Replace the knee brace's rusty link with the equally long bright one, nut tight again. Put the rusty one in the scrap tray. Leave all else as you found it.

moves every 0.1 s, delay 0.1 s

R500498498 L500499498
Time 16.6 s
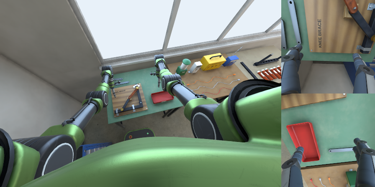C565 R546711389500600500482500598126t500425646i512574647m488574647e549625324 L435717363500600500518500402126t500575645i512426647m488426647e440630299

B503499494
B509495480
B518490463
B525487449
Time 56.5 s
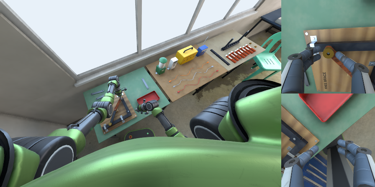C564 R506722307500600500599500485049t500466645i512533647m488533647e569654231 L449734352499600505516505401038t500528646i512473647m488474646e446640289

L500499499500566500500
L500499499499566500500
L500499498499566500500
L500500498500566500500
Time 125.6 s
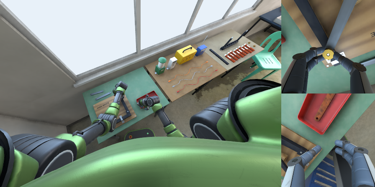C564 R509720317500600500594500466035t500473645i512525646m488525646e565655234 L448735352505600497404505528018t500520644i512483646m488486646e451652267

L500498498501566500500
L500498498501565500500
L500498498502562500500
L499498498502550500500
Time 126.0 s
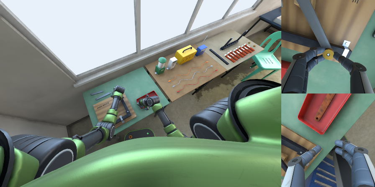C564 R509720317500600500594500466035t500473645i512525646m488525646e565655234 L448735352502600494451506587018t500520644i512483646m488486646e448655256

L499498498502531500500
hold
hold
hold
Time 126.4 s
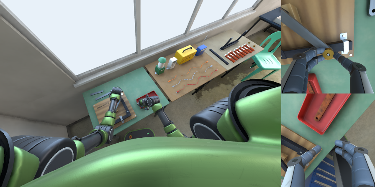C564 R509720318500600500594500466035t500473645i512525646m488525646e564655234 L448735352501600495476505597018t500520644i512483646m488486646e447655254

hold
L499497498t500487495i500511496m500510496
L499497498500498500500t500499500i500501500m500501500
L499497498500489500500t500501500i500499500m500499500
L499497498500477500500t500502500i500497500m500497500
L500497498500460500500t500502500i500496500m500497500
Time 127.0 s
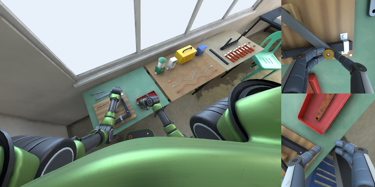C564 R509720318500600500594500466035t500473645i512525646m488525646e564655234 L448735352501600495470505595023t500523645i512482646m488484646e447655255

L500498499500446500500t500505500i500492500m500491500
L500499500501437501500t500506500m500491500
L500499501501434501500i500494500m500492500
L500498500501434502500t500501500
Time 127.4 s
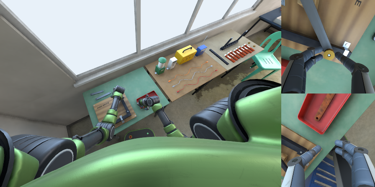C564 R509720318500600500594500466035t500473645i512525646m488525646e564655235 L448735352504600496419506559036t500529645i512475646m488476646e450653263

L500498500500434501500t500498500
L500498499500434501500
L499499499500434501500
L499499499499434501500
